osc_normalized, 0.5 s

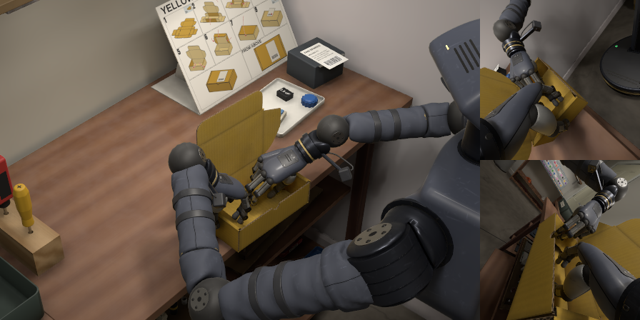R 530 -55 25, 38 21 -90, 22 93 30, 39, tips 14 20 123, 24 74 125, 6 74 125, -10 40 66, -21 39 60. L 524 79 51, 10 8 -99, 31 94 10, 38, tips 15 -26 125, 24 -81 126, 6 -78 125, -10 -40 66, -21 -39 60. Base. Camera -268 970 1227, 49 -58 -64, -76 -65 1

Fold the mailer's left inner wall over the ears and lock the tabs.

[0.000, 0.000, 0.000, 0.000, 0.000, 0.000, -0.09, 0.004, 0.008, 0.005, 0.000, 0.000, 0.000, 0.000, 0.000, 0.000, 0.000, 0.000, 0.000, 0.000, 0.000, 0.000, -0.006, 0.006, -0.013, 0.009, -0.001, 0.001, 0.60, 0.001, -0.043, -0.011, -0.004, 0.022, -0.004, -0.001, 0.021, -0.006, 0.000, 0.000, -0.010, -0.003, 0.000, -0.007, 0.000, 0.000, 0.000]
